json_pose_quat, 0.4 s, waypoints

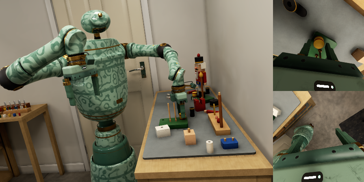R 366 -435 1090, 0 0 -100, 0 -100 0, 110. L 537 16 861, 1 0 -100, 61 -80 0, 48. Base. Camera 945 -927 1255, -56 79 -23, 83 54 -15
{"right": {"position": [0.366, -0.435, 1.090], "rotation": [0.000, 1.000, 0.001, -0.001], "gripper": 0.110}, "left": {"position": [0.537, 0.016, 0.861], "rotation": [0.000, -0.947, -0.320, -0.005], "gripper": 0.048}, "base": [0.000, 0.000, 0.000]}

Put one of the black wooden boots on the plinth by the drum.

{"right": {"position": [0.366, -0.435, 1.091]}, "left": {"position": [0.536, 0.031, 1.006], "rotation": [0.000, -0.922, -0.387, -0.004], "gripper": 0.051}}
